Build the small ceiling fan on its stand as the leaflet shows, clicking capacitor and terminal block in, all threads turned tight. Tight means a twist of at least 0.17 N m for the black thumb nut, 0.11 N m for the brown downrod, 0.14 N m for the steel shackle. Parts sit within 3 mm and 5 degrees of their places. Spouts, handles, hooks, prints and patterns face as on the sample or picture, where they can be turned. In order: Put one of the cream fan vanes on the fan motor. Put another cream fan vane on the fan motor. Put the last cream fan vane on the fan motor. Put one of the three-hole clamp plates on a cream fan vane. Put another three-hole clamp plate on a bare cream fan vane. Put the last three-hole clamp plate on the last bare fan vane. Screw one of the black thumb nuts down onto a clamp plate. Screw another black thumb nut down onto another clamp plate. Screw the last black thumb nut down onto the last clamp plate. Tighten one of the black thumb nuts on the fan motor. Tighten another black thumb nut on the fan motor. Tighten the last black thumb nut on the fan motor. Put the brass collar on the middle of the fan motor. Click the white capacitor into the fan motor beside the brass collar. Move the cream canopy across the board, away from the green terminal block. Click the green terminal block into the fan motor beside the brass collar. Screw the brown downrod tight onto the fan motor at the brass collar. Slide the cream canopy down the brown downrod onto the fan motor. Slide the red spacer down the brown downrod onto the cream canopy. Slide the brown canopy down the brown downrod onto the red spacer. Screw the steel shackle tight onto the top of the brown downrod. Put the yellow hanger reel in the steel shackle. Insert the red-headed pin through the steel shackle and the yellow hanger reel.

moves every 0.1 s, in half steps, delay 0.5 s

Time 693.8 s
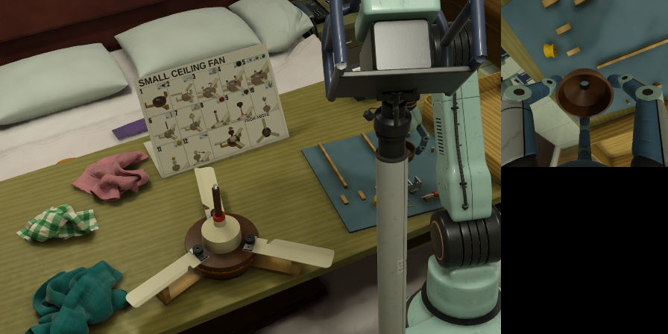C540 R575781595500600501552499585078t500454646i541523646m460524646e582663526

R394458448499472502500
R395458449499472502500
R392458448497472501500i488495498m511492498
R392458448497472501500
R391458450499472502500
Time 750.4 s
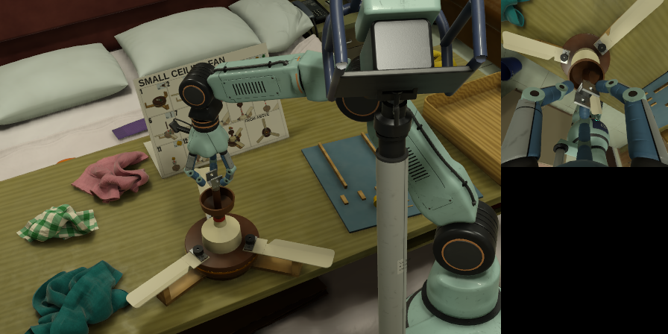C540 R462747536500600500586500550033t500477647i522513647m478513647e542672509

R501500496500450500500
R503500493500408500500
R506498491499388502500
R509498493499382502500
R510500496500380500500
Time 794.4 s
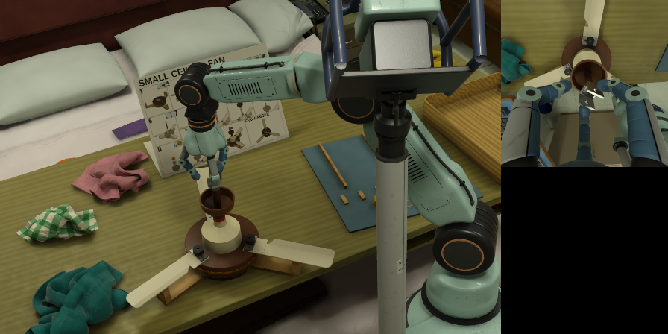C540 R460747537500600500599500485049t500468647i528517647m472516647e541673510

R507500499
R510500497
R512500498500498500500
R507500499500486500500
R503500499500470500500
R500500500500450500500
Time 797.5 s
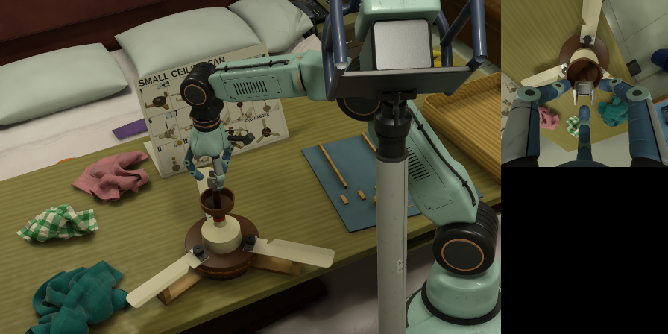C540 R463747537500600500457500410050t500468646i529516647m472516646e543671509

R500500500500488500500
R500500500500494500500
hold
hold
R506500500t500506500i495497500m505497500
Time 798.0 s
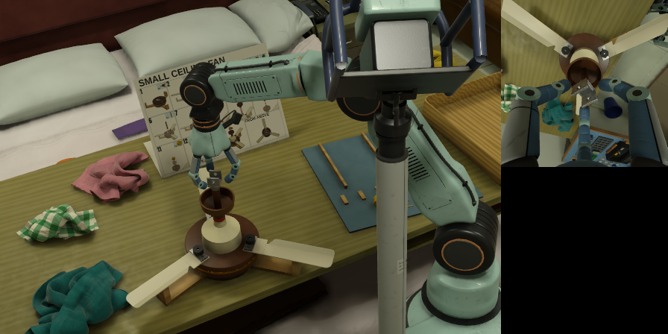C540 R463747537500600500536500407050t500468646i529516647m472516646e543671509

R512500498t500512500i489494500m510494500
R513500499m510494500
R510500497t500503499i495497498m505497498
R505500498t500504497i495497496m506496496
Rt500507496i493496496m509495495
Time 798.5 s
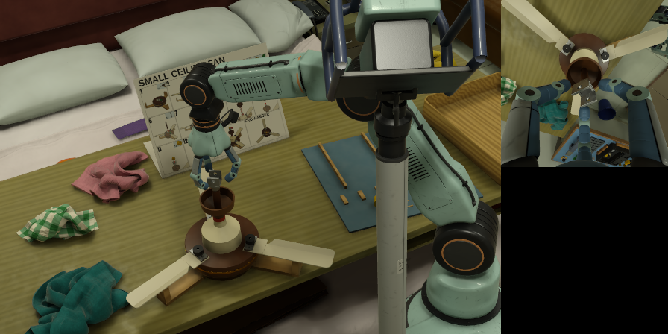C540 R463747537500600500541500409049t500468646i529516647m472516646e543671509

R503500499t500507497i496498498m506497497
R503500499500508500500t500507497i497498499m506496497
R501498496500548500500t500508497
R499498491500592500500t500509497i497498499m506494498
R497498490500612500500
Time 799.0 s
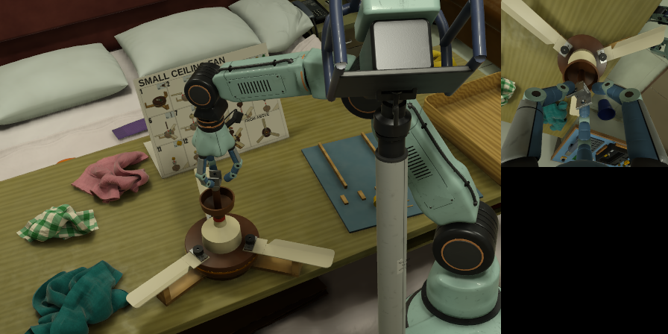C540 R465747537500600500540500409031t500474646i518510644m479512646e545669509

R496498490500616500500m506493497
R493500491500618500500t500509497m507492497
R491500494502616501500i499500500
R490500498500618500500
R489500500500618500500
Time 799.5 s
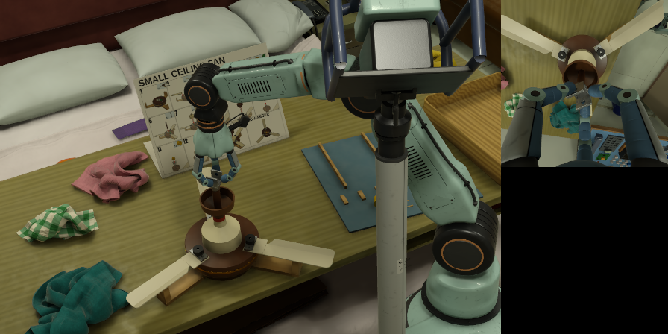C540 R465747536500600500496500400025t500476646i513507643m481512645e545669509

R491500501500616500500
R490500503502616501500
R491500505502616501500t500509497i499499500m507491496
R493500506500616500500
R494500509500618500500
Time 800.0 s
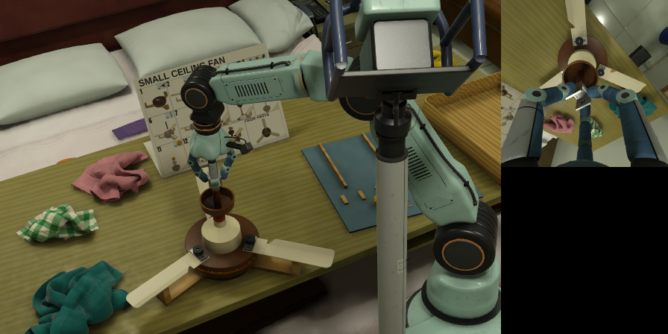C540 R463747535500600500409500458023t500477646i511507642m481512646e543671508

R496500509502618501500i499499500m508490496
R501500509502616501500
R503500510500616500500
R503500510500618500500m508488495
R503500508502610501500
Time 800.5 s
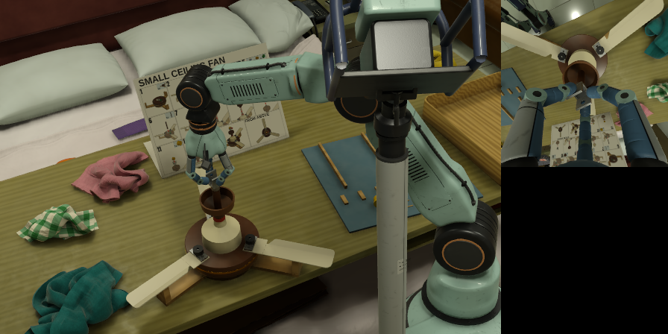C540 R461747536500600500421500561022t500478646i510506642m481513646e541672509

R503500503502568501500
hold
R500500500
hold
R500500500500504500500t500511496i497499498m509486494
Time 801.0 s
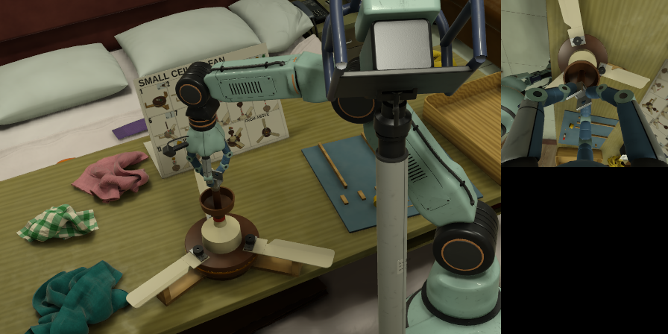C540 R461747538501600500517500598021t500478646i510505642m482513646e541673510

R501500503500530500500t500517493i490495494m517482489
R505500504500558500500t500519491i488493492m519480486
R506500502500570500500t500519491m520480486
R505500504500568500500i495497497m518478486
R503500503500544500500i499500500m516477487
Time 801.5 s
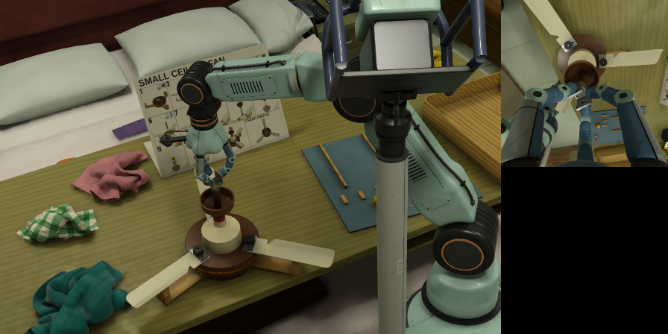C540 R461747539500600500537500593021t500478646i509505642m482513646e541672510

Rt501519491m514476487
hold
hold
R500500504502522501500t501519491m512475487
R502500505502540501500
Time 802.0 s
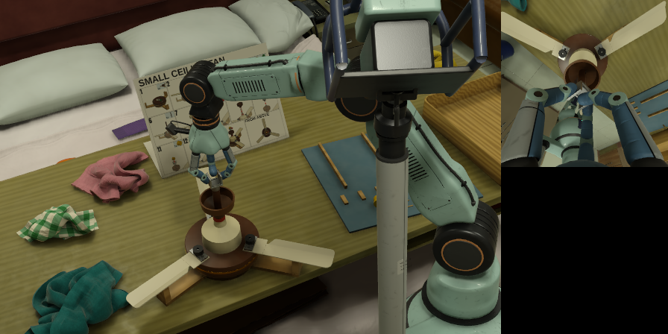C540 R463747539500600499578500562013t500479646i498499635m486514645e542672510

R502500505501530498500
R500500504
Rt501520491m509473488
R500500504500502500500
R499500504500496500500
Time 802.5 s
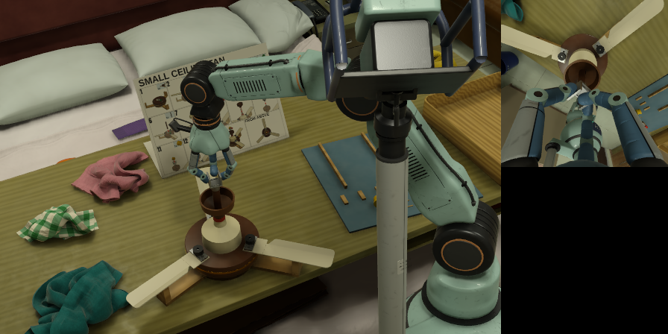C540 R463747539500600500587500549013t500478646i498499635m487514645e543671510

R497500503500464500500t501520491m508472488
R493500501500432500500t501520491
R492500499500416500500t501520491
R493502495500416500500t501519491m515477487
R499502493500446500500t501519491m520479486
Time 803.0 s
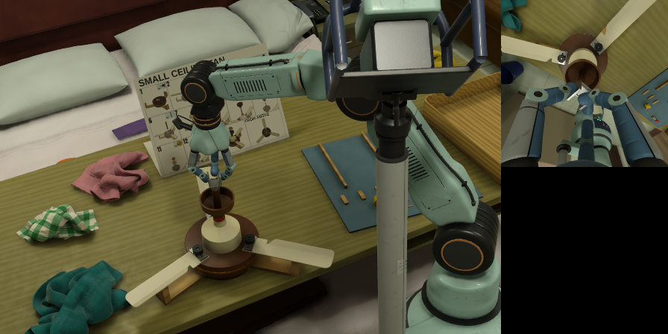C540 R463747539500600500588500547013t500478646i498499635m487514645e543672510

Rt501518491m523481486
Rt501518491
R503502497498498499500
hold
hold
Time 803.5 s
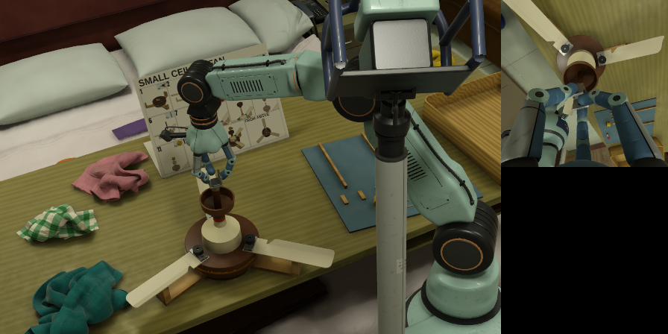C540 R461747539500600500544500590016t500480646i498499635m477509647e541673510

R504500500500530500500t501518491m522480485
R508502501500556500500
R506502502501542503500
R501500503500516500500t501516492i502501502m514477488
R499500502500504500500t501518491i501500501m515476487
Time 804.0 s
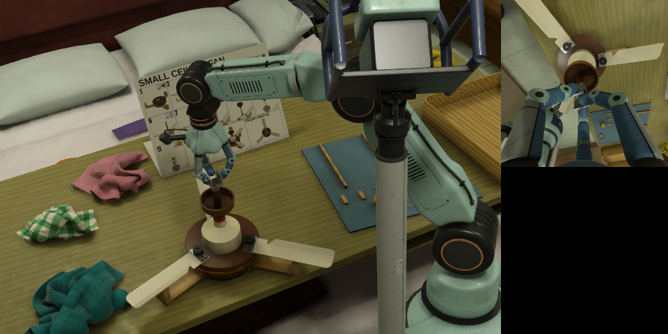C540 R461747539501600500543500590015t500480646i498499635m478510647e541673510

Rt501518491
Rt501519491i499499499m515476487
R499502502500504500500t501519491
R503502503500530500500t501518491m514475487
R505500504500552500500t501518491
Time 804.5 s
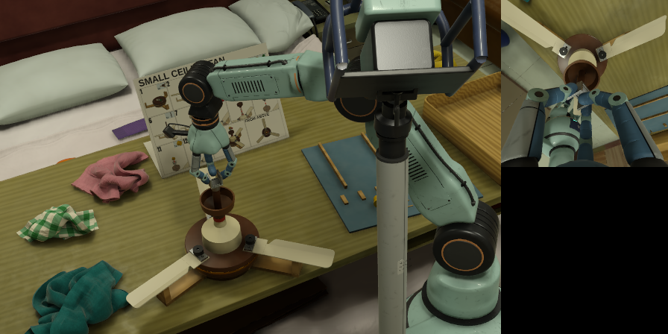C540 R462747539500600500566500575013t500479646i499500636m483513646e542672510

R503500503500540500500t501519491m513475487
R501500503500516500500
Rt501520491
Rt501520491m512474487
Rt501515493m512482490
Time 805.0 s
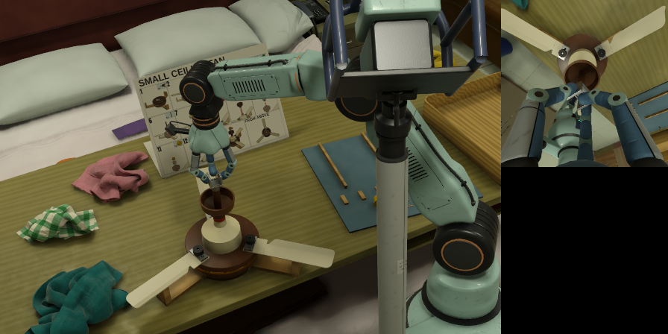C540 R463747539500600500579500561014t500479646i498499636m484513646e542672510

Rt500505498m504494498
Rt500499500i501501500m499501500
Rt500497500i503502501m497501500
R499502502t500495500i505503501m495502500
Rt500490500i519511507m489503500
Rt500491500i521512509m488502501
Rt500497500i520511508m493500500
Ri513507505m498499500
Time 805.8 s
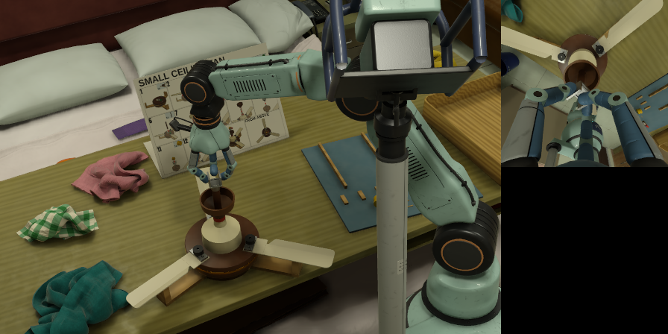C540 R463747539500600500583500555016t500476647i499499636m483515646e543672510

Ri508504502
hold
Ri503502501
hold
hold
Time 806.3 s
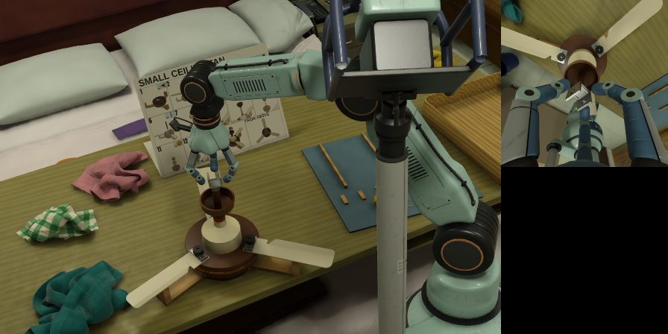C540 R463747539500600500583500555044t500468647i522512645m473516646e542672510

R500480500
R506462502500502500500
R530456510500510500500
R561464520500520500500
R589486530500526500500
R606508536501528498500
